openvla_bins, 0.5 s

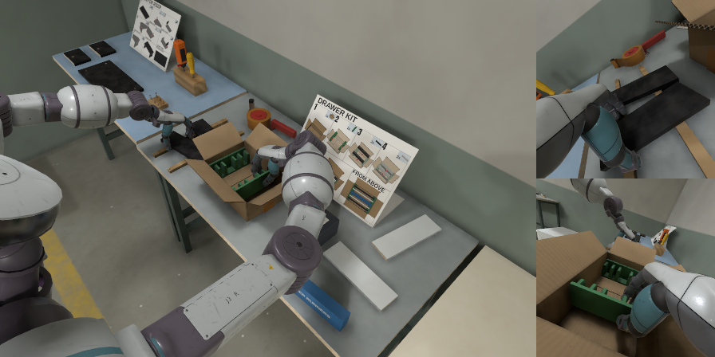R -22 -5 1320, -28 72 63, -62 -64 46, 28, tips 21 34 153, 30 82 154, 6 82 154. L -370 -160 1535, 4 70 71, -67 55 -51, 88, tips 22 -4 153, 30 -113 155, 6 -112 155. Base. Camera 1009, 0 -70 -71

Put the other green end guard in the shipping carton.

128 141 141 128 128 128 26 128 128 128 128 128 128 128 128 128 128 128 128 128 128 128 190 128 128 128 128 128 128 129 128 128 128 128 128
